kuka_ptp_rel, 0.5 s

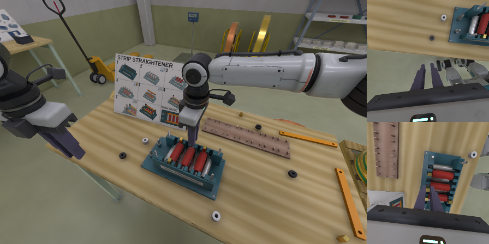R joints 98 10 -101 84 99 -82 2, 460 3 112, 0 0 -100, -95 31 0, 13. L joints 112 79 -100 128 101 -97 -135, 332 329 178, 0 0 -100, -7 -100 0, 18. Torso joints 347. Base. Camera 151 8 517, 70 7 -72, 10 -100 0

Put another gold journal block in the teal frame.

R: PTP_REL {A1 -0.57, A2 -0.08, A3 -0.26, A4 -0.08, A5 -0.49, A6 0.40, A7 -0.46}
R: GRIP(0.0)
